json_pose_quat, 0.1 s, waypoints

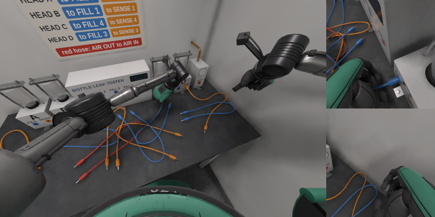R 460 -304 1049, 22 15 -96, 57 -82 0, 13, tips 18 27 107, 17 67 108, 7 43 74, -10 40 66, -21 40 59. L 561 4 895, 42 -17 -89, 33 -89 32, 14, tips 18 -26 107, 17 -67 108, 7 -44 74, -10 -40 65, -21 -39 59. Base. Head 0 47. Camera 110 0 1349, 63 0 -78, 0 -100 0
{"right": {"position": [0.460, -0.304, 1.049], "rotation": [0.038, -0.946, -0.296, -0.127], "gripper": 0.013, "thumb": [0.018, 0.027, 0.107], "index": [0.017, 0.067, 0.108], "middle": [0.007, 0.043, 0.074], "ring": [-0.010, 0.040, 0.066], "little": [-0.021, 0.040, 0.059]}, "left": {"position": [0.561, 0.004, 0.895], "rotation": [0.128, 0.952, 0.201, 0.193], "gripper": 0.014, "thumb": [0.018, -0.026, 0.107], "index": [0.017, -0.067, 0.108], "middle": [0.007, -0.044, 0.074], "ring": [-0.010, -0.040, 0.065], "little": [-0.021, -0.039, 0.059]}, "base": [0.000, 0.000, 0.000], "head": [0.001, 0.821]}

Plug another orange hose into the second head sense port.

{"right": {"position": [0.460, -0.303, 1.051], "rotation": [0.042, -0.945, -0.297, -0.129], "gripper": 0.014, "index": [0.017, 0.068, 0.107], "ring": [-0.010, 0.040, 0.065]}, "left": {"position": [0.521, -0.013, 0.919], "rotation": [0.096, 0.980, 0.048, 0.167], "gripper": 0.013, "thumb": [0.017, -0.027, 0.107], "middle": [0.007, -0.043, 0.074], "ring": [-0.010, -0.040, 0.066], "little": [-0.021, -0.039, 0.060]}, "head": [-0.005, 0.811]}
